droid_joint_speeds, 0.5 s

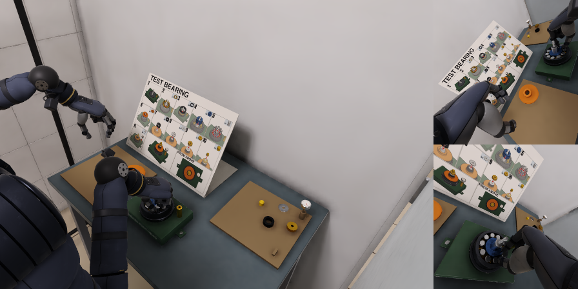R joints 3 8 -34 125 -24 -102 51, 421 -122 910, 0 0 -100, 90 -43 0, 3, tips 15 34 125, 15 60 127, 7 44 69, -10 41 61, -22 40 55. L joints 33 47 -35 118 56 -74 7, 492 176 997, 0 0 -100, -76 65 0, 43, tips 15 -18 125, 24 -76 126, 7 -77 125, -10 -40 66, -21 -39 59. Torso joints 780. Base. Camera 20 -510 1568, 70 37 -62, 51 -86 6

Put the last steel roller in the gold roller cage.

[0.11, 0.05, 0.15, 0.20, 0.18, -0.18, -0.24, 0.85, 0.000, -0.016, -0.001, -0.002, 0.018, -0.002, 0.000, -0.001, 0.005, 0.000, -0.001, 0.006, -0.001, 0.000, 0.004, 0.00, -0.50, -0.34, -0.51, -0.39, 0.27, -0.15, 0.56, 0.000, 0.002, 0.000, -0.002, 0.000, 0.000, 0.000, 0.000, 0.000, 0.000, 0.000, 0.000, 0.000, 0.000, 0.000, 0.000, 0.000, 0.000, 0.000]
